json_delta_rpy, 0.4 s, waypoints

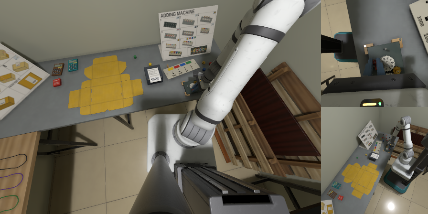R 366 -91 35, -4 31 -95, 100 10 -1, 11. Base. Camera -21 149 696, 36 -1 -93, -1 -100 0

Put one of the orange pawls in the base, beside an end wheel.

{"arm": {"position": {"x": 0.1, "y": 0.0, "z": -0.2}, "grip": 0.24}}
